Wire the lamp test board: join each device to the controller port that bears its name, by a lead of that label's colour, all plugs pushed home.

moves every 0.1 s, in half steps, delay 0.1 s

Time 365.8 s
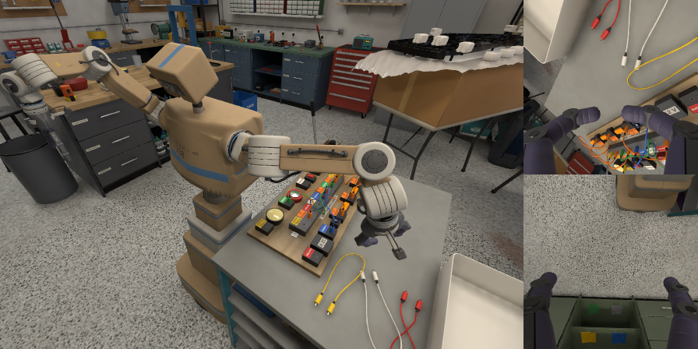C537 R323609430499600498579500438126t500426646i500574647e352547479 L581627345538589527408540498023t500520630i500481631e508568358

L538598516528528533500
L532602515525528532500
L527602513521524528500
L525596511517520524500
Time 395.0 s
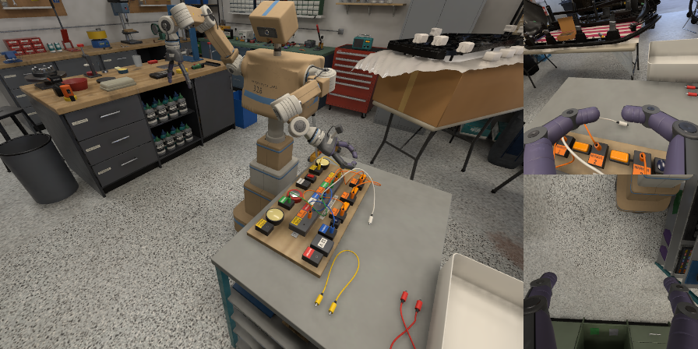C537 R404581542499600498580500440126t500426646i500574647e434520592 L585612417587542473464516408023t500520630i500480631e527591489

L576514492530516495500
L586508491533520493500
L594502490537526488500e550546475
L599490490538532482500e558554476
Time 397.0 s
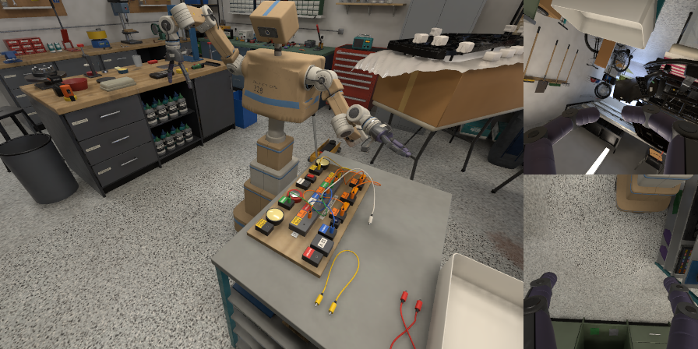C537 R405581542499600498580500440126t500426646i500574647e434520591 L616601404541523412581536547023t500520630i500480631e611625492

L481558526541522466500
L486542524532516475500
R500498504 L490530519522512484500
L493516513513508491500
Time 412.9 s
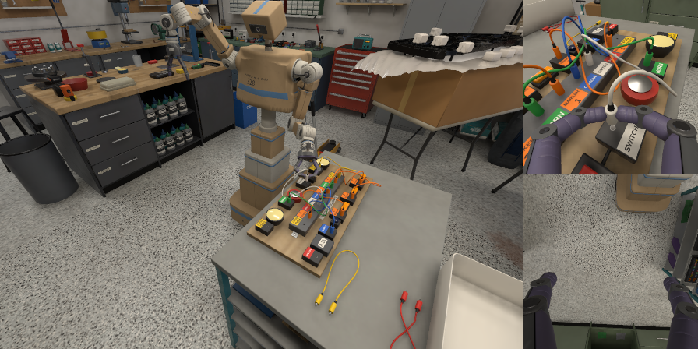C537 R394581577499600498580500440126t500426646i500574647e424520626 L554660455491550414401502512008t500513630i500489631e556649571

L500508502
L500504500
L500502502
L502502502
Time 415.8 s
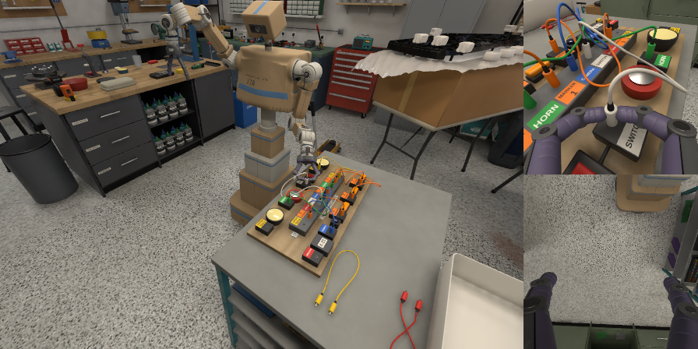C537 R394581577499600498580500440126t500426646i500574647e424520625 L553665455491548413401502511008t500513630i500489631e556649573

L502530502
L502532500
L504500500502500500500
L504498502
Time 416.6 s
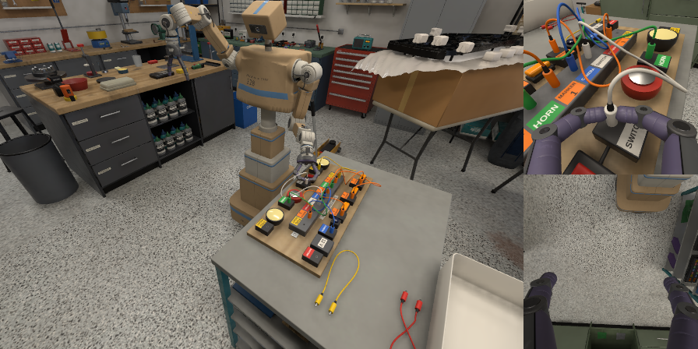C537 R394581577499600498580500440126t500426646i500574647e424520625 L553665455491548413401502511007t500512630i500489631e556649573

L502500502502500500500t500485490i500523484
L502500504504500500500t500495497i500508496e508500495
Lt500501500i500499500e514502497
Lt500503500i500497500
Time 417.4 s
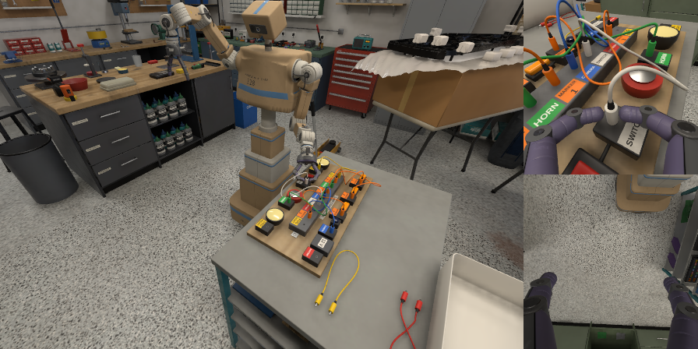C537 R394581577499600498580500440126t500426646i500574647e424520625 L554666455491549413401503511019t500518630i500483631e558650573

Lt500499500
hold
hold
Le508500497
hold
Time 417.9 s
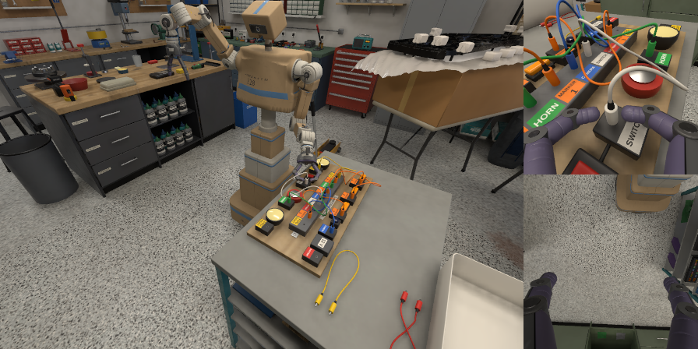C537 R394581577499600498580500440126t500426646i500574647e424520626 L554666455491549413401502511023t500520630i500480631e558650573

L502496504
L503492510
L505478526
L508456541
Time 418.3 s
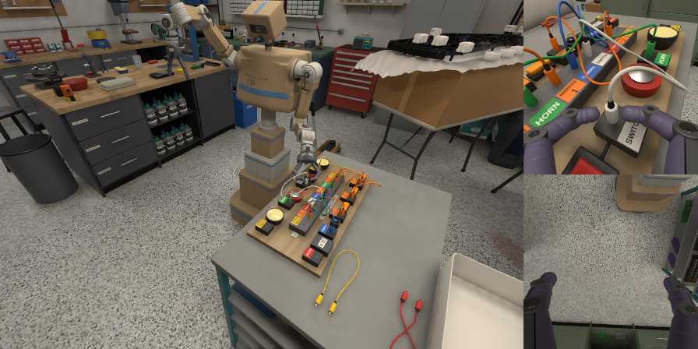C537 R394581577499600498580500440126t500426646i500574647e424520626 L554665456491549413401502511023t500520630i500480631e559650573

L517428545503502492500
L526416536506504483500e509502485
L524428518506506483500e512504465
L518448500507506485500e537504446
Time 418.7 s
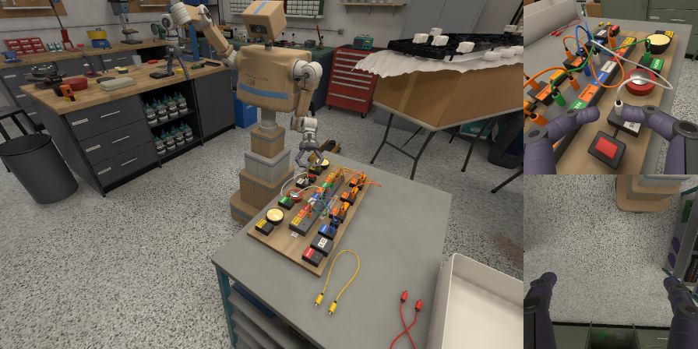C537 R394581577499600498580500440126t500426646i500574647e424520626 L557651464493552415401509513023t500520630i500480631e560650576

L515460490505504487500e603500421
L511464491505506489500e669478398
L512472497507506489500e701442379
L516476500509504487500e662422391
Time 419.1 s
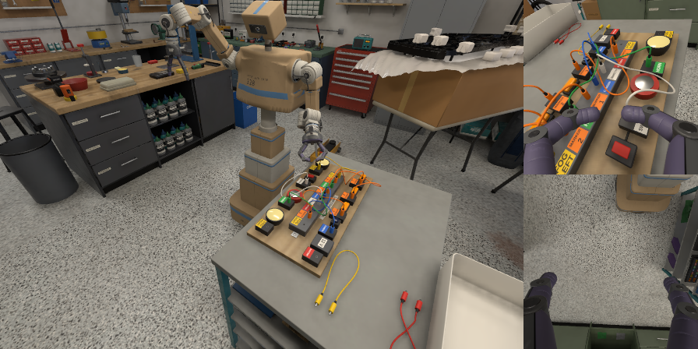C537 R394581577499600498580500440126t500426646i500574647e424520625 L560643463495556417404518519023t500520630i500480631e590646556

L518472498509504485500e598430420
L528450483512508477500e527456431
L545424465517514468500e488466419
L563420449515514472500
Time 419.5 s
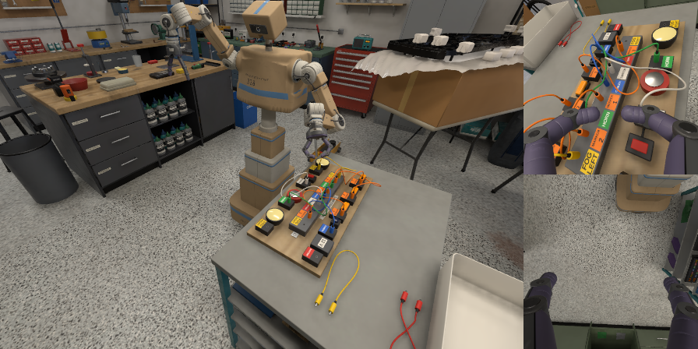C537 R394581577499600498580500440126t500426646i500574647e424520625 L566634459500563423409533527023t500520630i500480631e601634540

L574434442506510483500
L586450435499508490500
L590464433495508490500
L592476432493508491500
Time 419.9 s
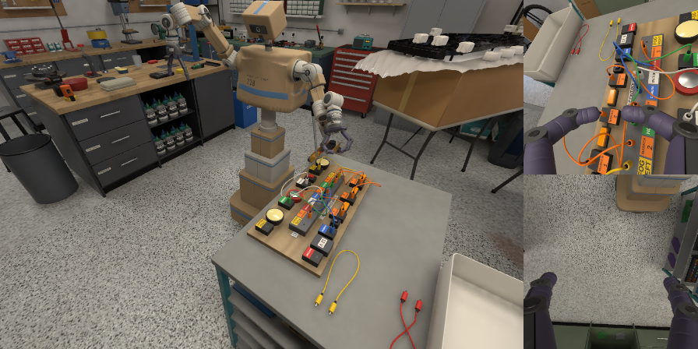C537 R394581577498600498580500440126t500426646i500574647e424520626 L583623445500565424415540534023t500519630i500480631e586633529

L593482430493508491500
L596488434493506491500
L599488444493506491500
L605490465495504492500
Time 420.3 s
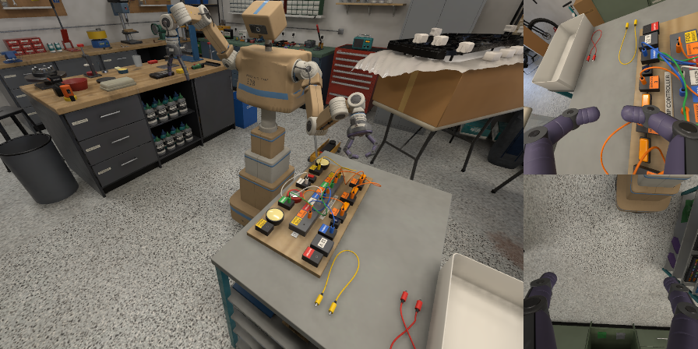C537 R394581577499600498580500440126t500426646i500574647e424520626 L600621433498562421419545538023t500519630i500480631e573626518

L610492491499502492500
L611494523503500492500
L608496549507498491500
L595498569509496491500
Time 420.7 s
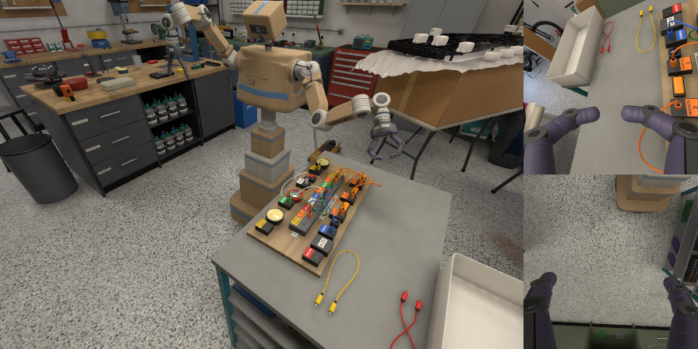C537 R394581577499600498580500440126t500426646i500574647e424520626 L622620432498562422422548540023t500519630i500480631e576615510

L586500578511498491500
L583500582513498491500
L581500584513498493500
L581500584513498493500
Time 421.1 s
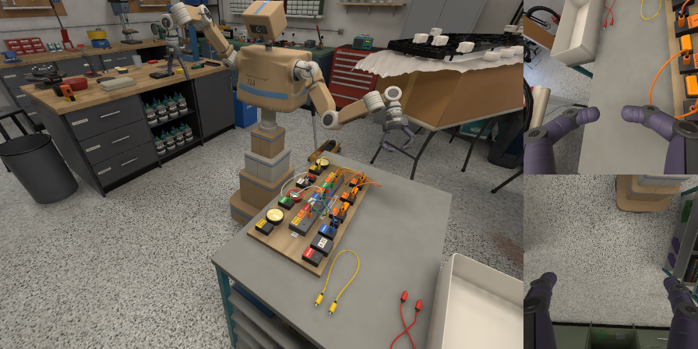C537 R394581577499600498580500440126t500426646i500574647e424520626 L640621448503568427424549543023t500519630i500480631e590617515

L583500584515498490500
L583502584515498490500
L583502584515500492500
L583500582515500492500
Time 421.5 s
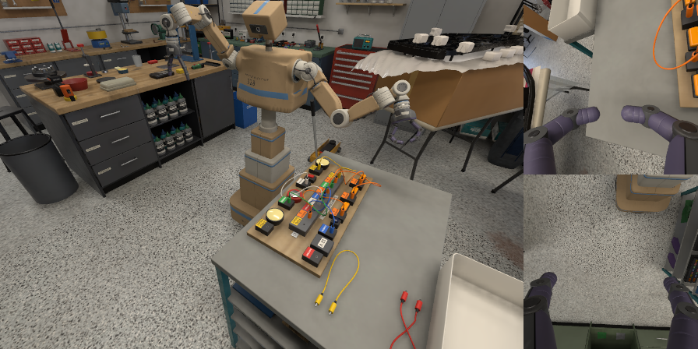C537 R394581577499600498580500440126t500426646i500574647e424520625 L658622465508575434427549547023t500519630i500480631e603618522

L583500584515498492500
L581502582515498492500
L581502582515498492500
L581502582513498493500
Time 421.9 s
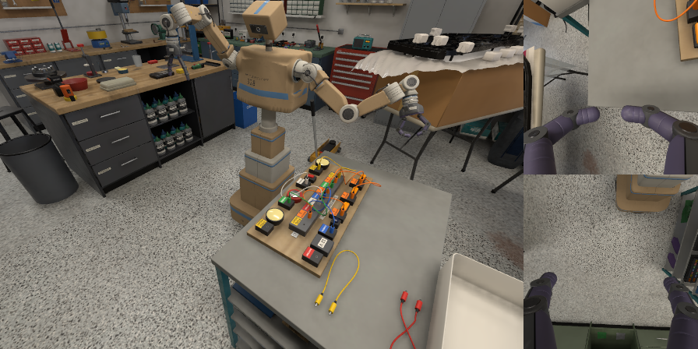C537 R394581577499600498580500440126t500426646i500574647e424520625 L675623482512581442429548552023t500519630i500480631e614614528

L579502580511498493500
L567502569509500493500
L552500555508500495500
L532498533
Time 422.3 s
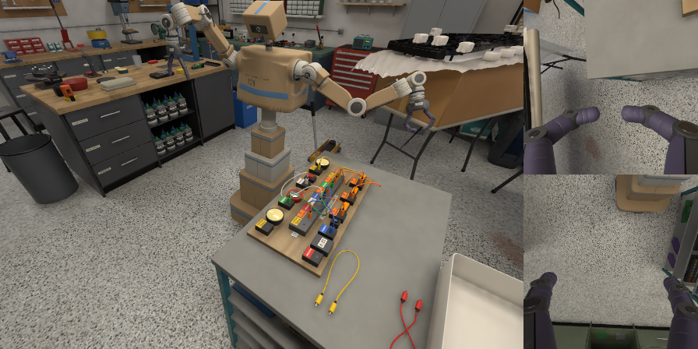C537 R394581577499600498580500440126t500426646i500574647e424520625 L690624497514584448431547556023t500519630i500480631e624609535

hold
L502498504502498498500
hold
hold
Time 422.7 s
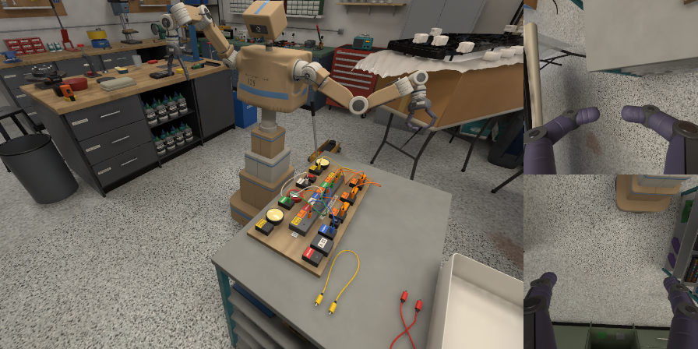C537 R394581577499600498580500440126t500426646i500574647e424520625 L693624500516585449431546556023t500519630i500480631e626607537

B501500500
B504501500
B508502500
B512502500
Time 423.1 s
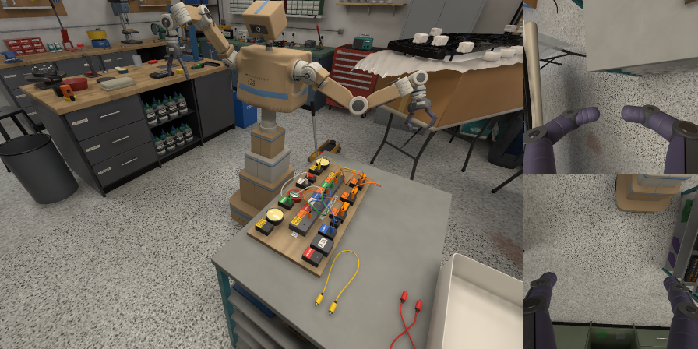C537 R394581576499600498580500440126t500426646i500574647e424520625 L693624499516585449431547556023t500519630i500480631e625607536

B516503499
B519504499
B522504499
B525504500
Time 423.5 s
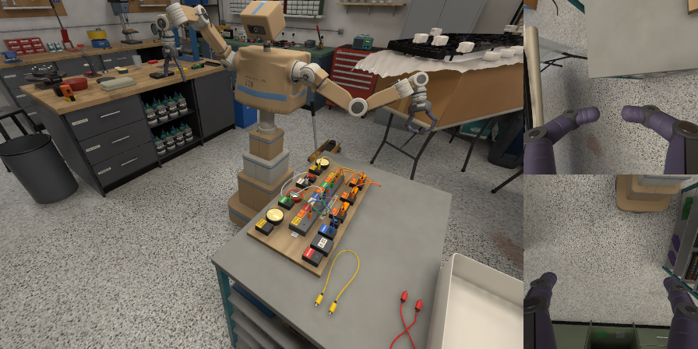C537 R391581570499600498580500440126t500426646i500574647e421520619 L689624492516585449431547556023t500519630i500480631e623607530

L498496504 B529505499
B533507499
B536507499
B538507499
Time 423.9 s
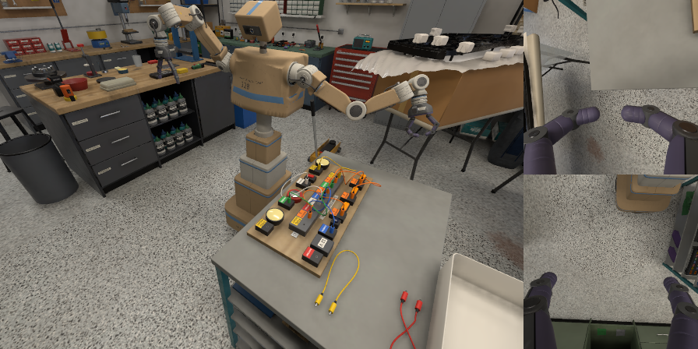C537 R384581557499600498580500440126t500426646i500574647e414520605 L682624478516585449432546556023t500519630i500480631e615607516

B540507499
B543508499
B546509499
B548510499
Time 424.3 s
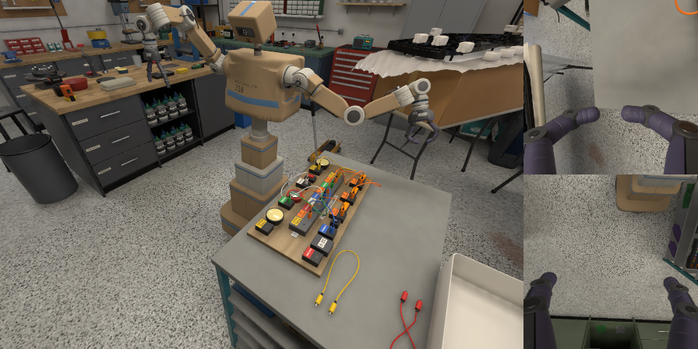C537 R377581544498600498579500439126t500426646i500574647e408520594 L675624465516585449432547556023t500519630i500480631e609607504

B550510499
B553510498
B553510498
B554510499
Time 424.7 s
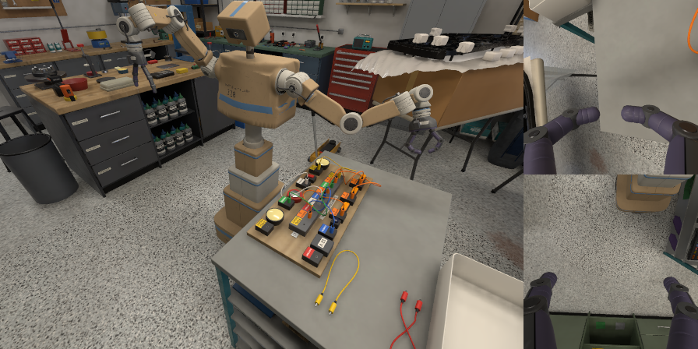C537 R368581525498600498579500439126t500426646i500574647e399520575 L665624444515585449432547557023t500519630i500480631e600607485

B555510499
B557510498
B556511498
B558511499
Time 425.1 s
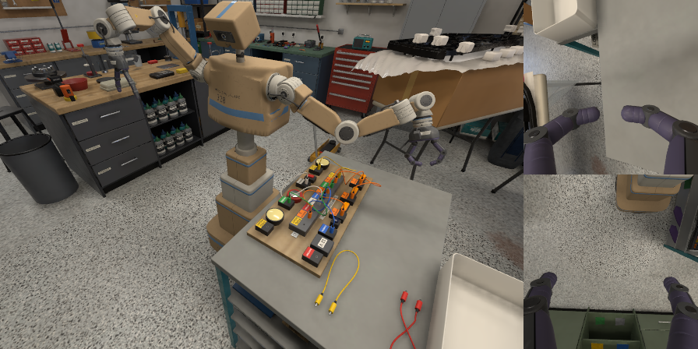C537 R357581505499600498579500439126t500426646i500574647e388520555 L654624423515585449432546557023t500519630i500480631e589607464

B557511499
B556510498
B557511498
B556511499
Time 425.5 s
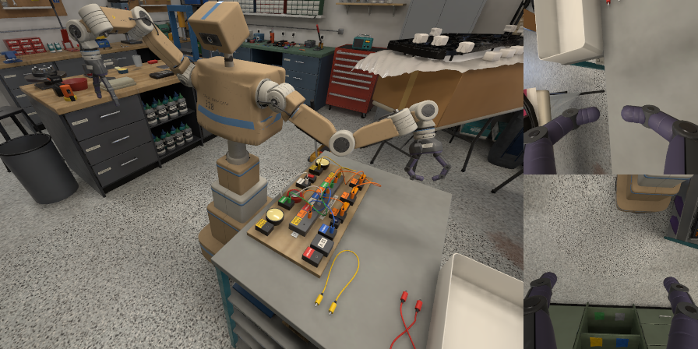C537 R346581484498600498579500438126t500426646i500574647e377520534 L642624401515585449432546557023t500519630i500480631e578607442

B555511499
B554510498
B552510498
B552510499
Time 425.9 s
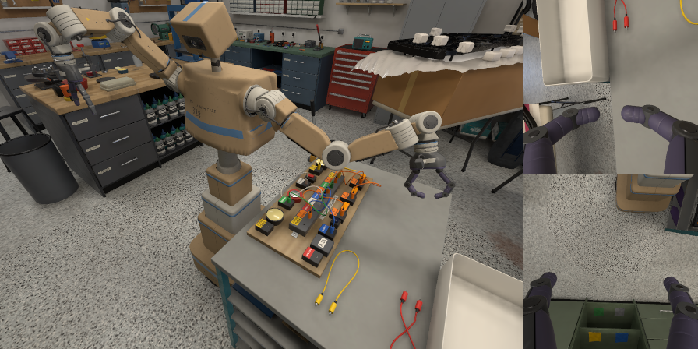C537 R335581464498600498578500438126t500426646i500574647e367520514 L631624379515585449433546558023t500519630i500480631e567607421

B548509499
B546508499
B545508499
B542508499
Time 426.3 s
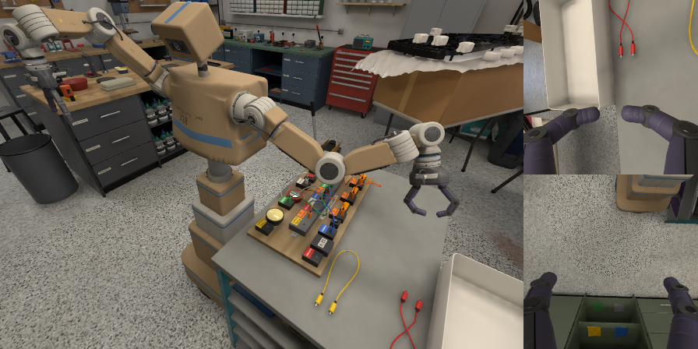C537 R325581446498600498578500438126t500426646i500574647e357520496 L622624361515585449433546558023t500519630i500480631e557607402

B539508499
B536507499
B533506499
B530506499
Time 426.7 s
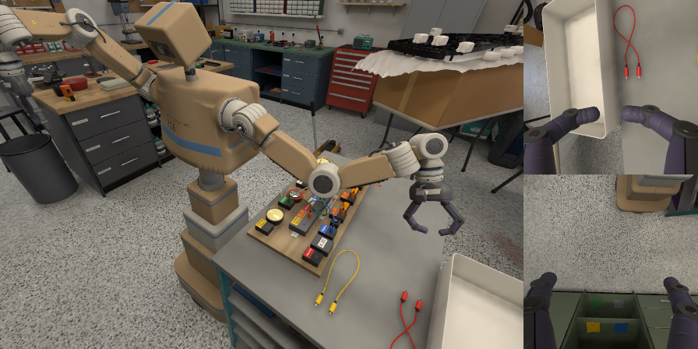C537 R318581432498600498578500438126t500426646i500574647e349520481 L614624346515585449433546558023t500519630i500480631e549607387

B527505499
B524505499
B520504500
B517503500
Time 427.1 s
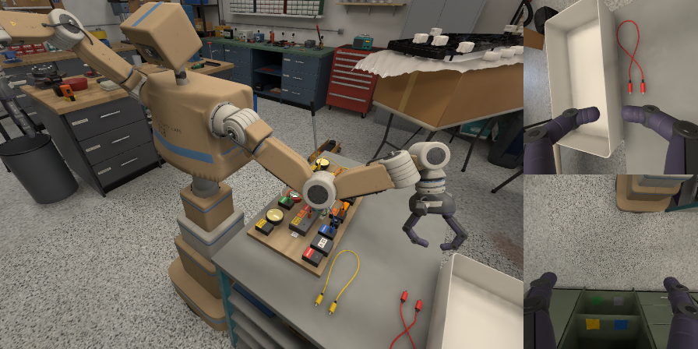C537 R312581421499600498578500437126t500426646i500574647e343520469 L608624335515585449433546558023t500519630i500480631e542607374

B514502500
B509502499
B506501500
hold
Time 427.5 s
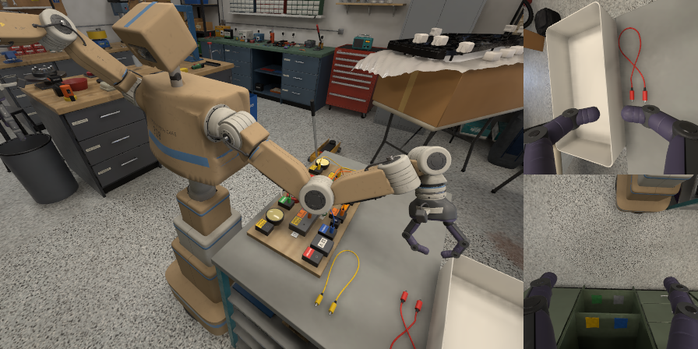C537 R310581418499600498578500437126t500426646i500574647e341520466 L605624331514585449433547558023t500519630i500480631e540607371

hold
hold
hold
hold
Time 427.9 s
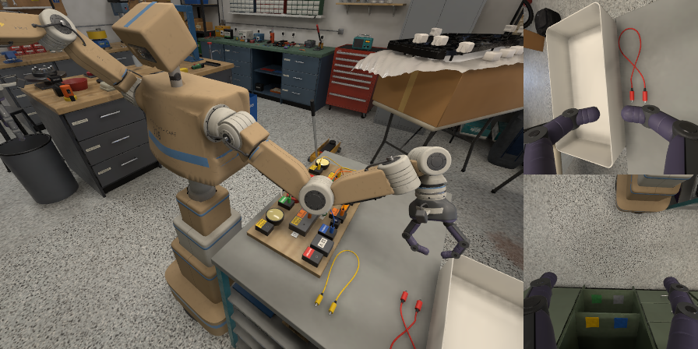C537 R310581418499600498578500437126t500426646i500574647e341520465 L605624331514585449433547558023t500519630i500480631e540607370

R500500502
R500508504e500510500 L500506504e498510498
R501522506e500524500 L500520504e498524496
R498538504e500538500 L498536504e498540496
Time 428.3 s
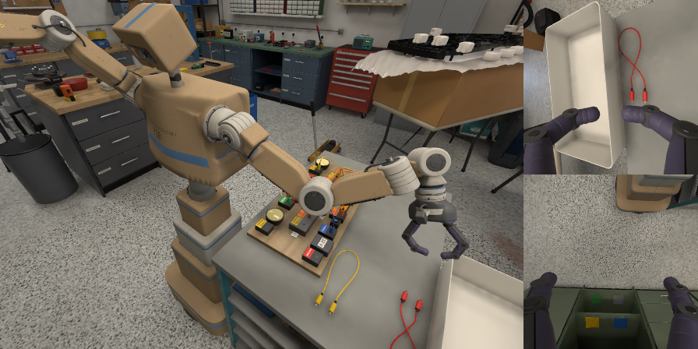C537 R310583417498600498578500437126t500426646i500574647e340521465 L605625331514585449433546558023t500519630i500480631e539608370

R498550504e494546501 L498546502e496548496
R500556504e488550503 L498554502e496550496
R500550504e494548501 L500548502e498548498
R500544504e500546498 L500542504e498544498
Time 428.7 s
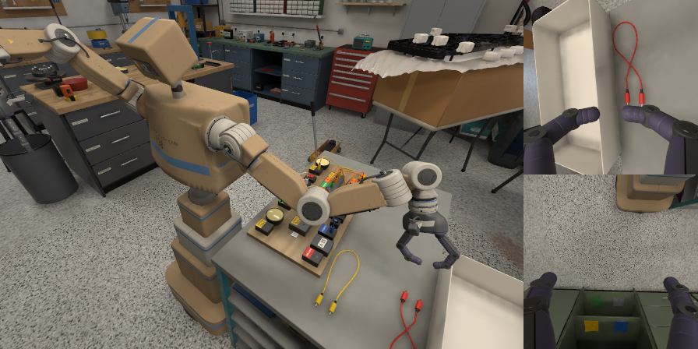C537 R310594417499600498578500437126t500426646i500574647e339530466 L605636331514585449433546558023t500519630i500480631e539617369

R500542504e502544496 L500540504e498542496
R500544504e500544498 L500542502e498544496
R500544504e500544498 L498542502e498544498
R500540504e502544496 L498538502e500544498
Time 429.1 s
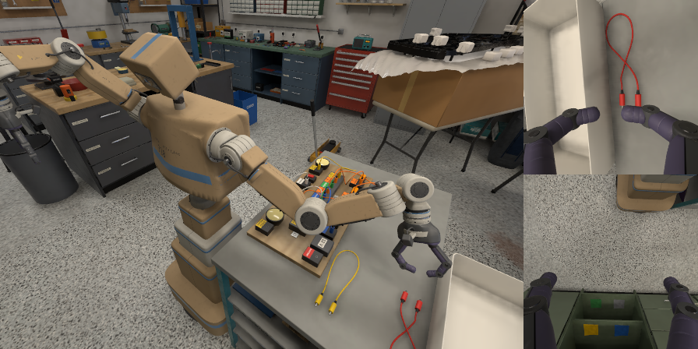C537 R310603417499600499578500437126t500426646i500574647e338539466 L605645331514585449433546558023t500519630i500480631e538627369

R500530504e511540491 L500530504e502538498
R500514504e511524491 L500514504
hold
hold
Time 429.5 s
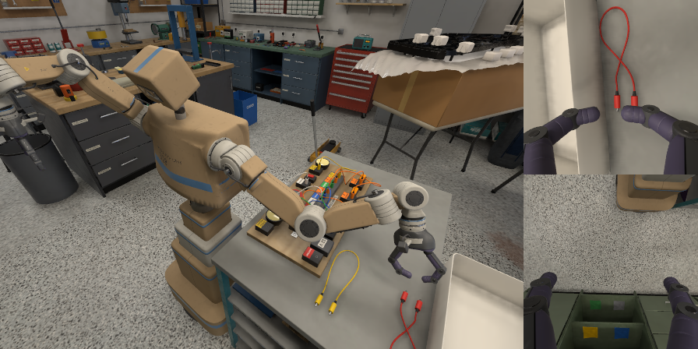C537 R310608417499600498578500437126t500426646i500574647e339547466 L605651331514585449433547558023t500519630i500480631e539634368

hold
hold
L502508504523500490500
L505518506548502479500
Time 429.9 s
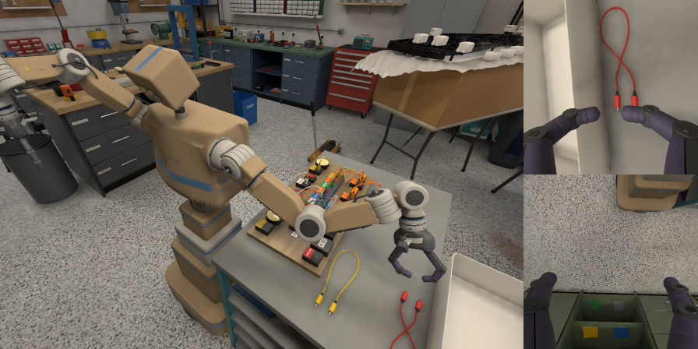C537 R310608418499600498578500437126t500426646i500574647e339547466 L605651331515585450433546559023t500519630i500480631e539634368

L505520506560502474500
L503518506560504476500
L502518504560504480500
L504518504558504482500
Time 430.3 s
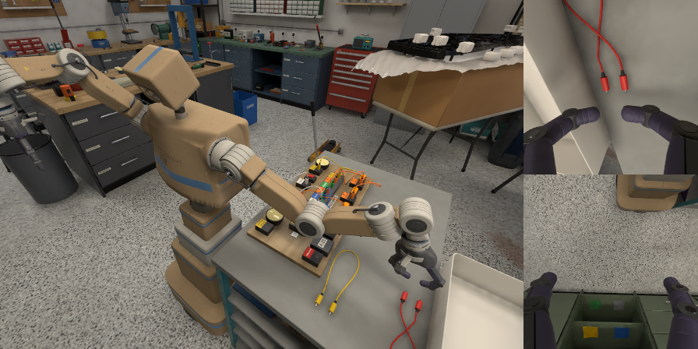C537 R310608417499600498578500437126t500426646i500574647e339547466 L607656332530595488441528576023t500519630i500480631e541635373

L507524505559504484500
L507528509551502489500
L510534515531500493500
L510534519
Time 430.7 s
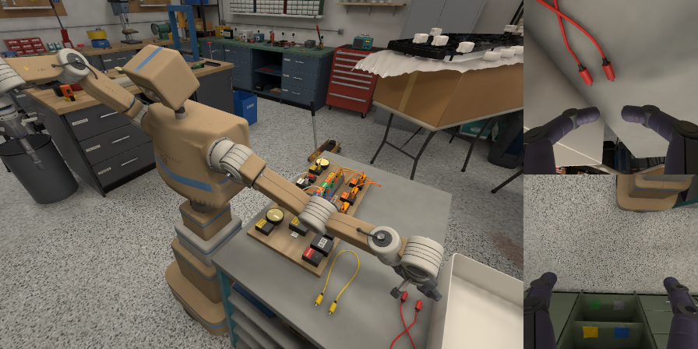C537 R310608417498600498578500437126t500426646i500574647e339547466 L608662334540588526444501583023t500519630i500480631e542628370

L506524516500502500500
hold
L500498502
hold
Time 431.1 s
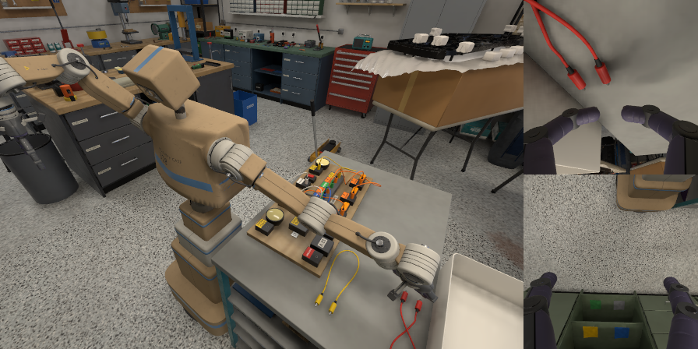C537 R310608418499600498578500437126t500426646i500574647e339546466 L610666336541587527445500583023t500519630i500480631e542629371

hold
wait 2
L496496504
hold
hold
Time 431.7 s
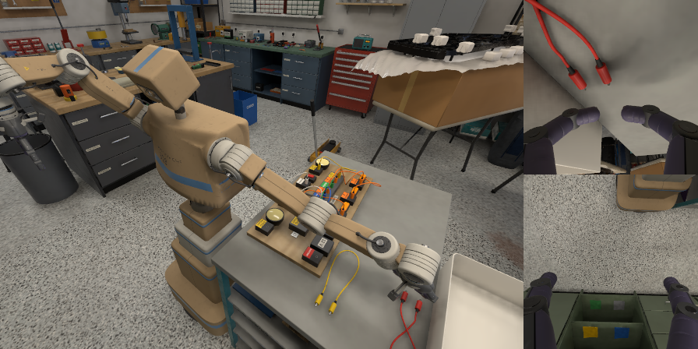C537 R310608418499600498578500437126t500426646i500574647e339547466 L610666336541587527445500583023t500519630i500480631e542629371

hold
L491514489
L483532474
L481542470
